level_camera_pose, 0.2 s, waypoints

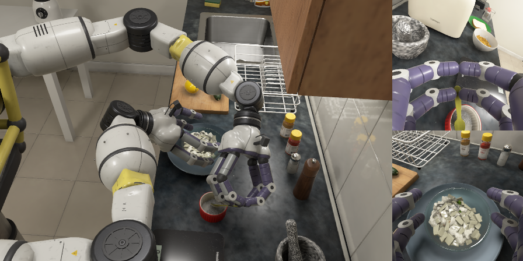R 42 899 867, 76 56 33, 40 0 -92, 134, tips 29 -87 236, 29 74 235, -29 88 234, -29 -88 235. L 142 859 552, -12 50 -86, -92 -38 -10, 0, tips 29 13 210, 29 -9 210, -29 -14 211, -29 15 211. Camera 987, 2 71 71, 100 -2 0
R510725467576556533540500408134t500500500i500500500m500500500r500500500 L536715388488550414408462490000t500500500i500500500m500500500r500500500

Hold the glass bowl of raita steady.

Ri500499500m500488501r500511501 L538717390492555417410461482000t500498499i500503499m500503499r500497499
